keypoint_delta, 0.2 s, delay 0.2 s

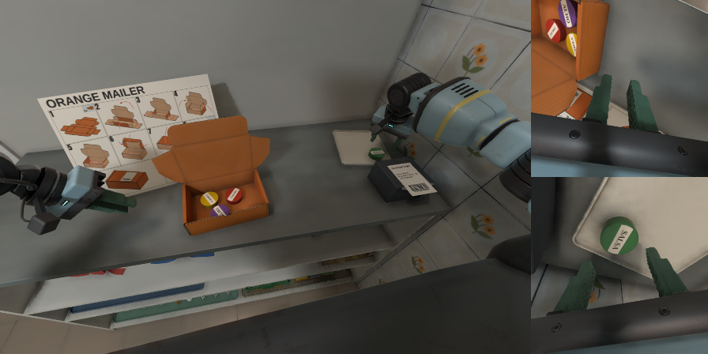R 407 434 546, 21 95 22, -72 0 70, 61. L -324 391 259, 47 84 27, -81 53 -24, 20. Base. Head -12 48. Camera 505, 0 75 67, 100 0 0

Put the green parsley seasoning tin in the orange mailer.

R501533504 L500500500 B500500500
